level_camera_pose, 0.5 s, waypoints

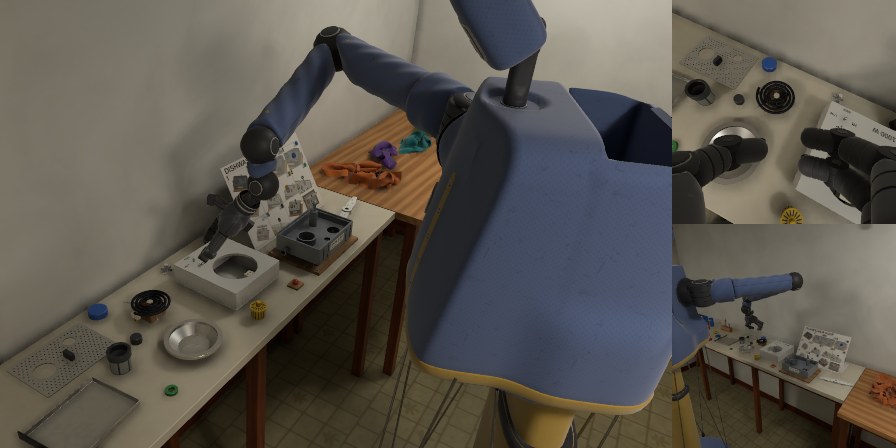R -273 866 1288, -56 82 12, 12 -6 99, 31, tips 0 -28 159, 15 26 160, -15 26 160. Base. Camera 1108, 4 51 86, 100 -8 0
R432716572444582512512494599031t500500500i500500500m500500500 B500500500

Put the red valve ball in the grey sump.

R468737599457588522535493594031
